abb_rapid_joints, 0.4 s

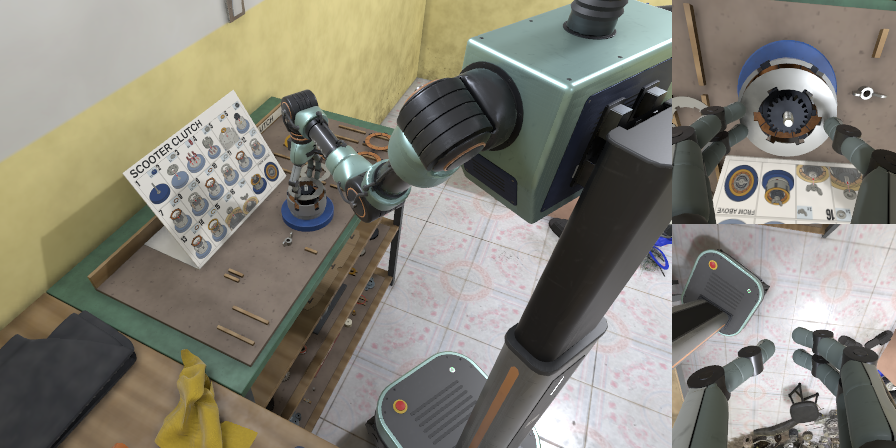R joints -21 20 136 19 -112 66, 286 -277 158, 1 0 -100, 64 -77 1, 16, tips 0 -17 146, 12 16 147, -12 16 147. L joints 28 -6 73 -5 -101 -58, 565 188 123, 0 0 -100, -51 86 0, 73, tips 0 47 145, 12 -43 147, -12 -42 147. Torso joints 891. Base. Camera -291 648 940, 59 -38 -71, -55 -83 -1
T_ROB_R: MoveAbsJ [-21.4,19.7,136.3,19.5,-112.1,65.6], vmax, fine, tool0;
T_ROB_R: g_MoveTo 15.7;
T_ROB_R: Set_thumb [0.0,-17.2,145.7];
T_ROB_R: Set_index [11.5,15.7,147.0];
T_ROB_R: Set_middle [-11.5,15.6,146.8];
T_ROB_L: MoveAbsJ [28.2,-6.3,73.4,-5.4,-101.4,-57.5], vmax, fine, tool0;
T_ROB_L: g_MoveTo 72.6;
T_ROB_L: Set_thumb [0.0,46.8,145.3];
T_ROB_L: Set_index [11.5,-43.3,146.5];
T_ROB_L: Set_middle [-11.5,-42.5,146.6];
Set_torso [890.9];
Set_base [0.0,0.0,0.0];

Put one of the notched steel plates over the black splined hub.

T_ROB_R: Set_thumb [0.0,-16.9,145.7];
T_ROB_R: Set_index [11.5,16.5,146.3];
T_ROB_R: Set_middle [-11.5,15.5,146.9];
T_ROB_L: MoveAbsJ [28.0,-6.2,70.9,-5.2,-98.6,-57.3], vmax, fine, tool0;
T_ROB_L: g_MoveTo 58.0;
T_ROB_L: Set_thumb [0.0,34.9,144.3];
T_ROB_L: Set_index [11.5,-34.4,145.6];
T_ROB_L: Set_middle [-11.5,-33.6,145.6];
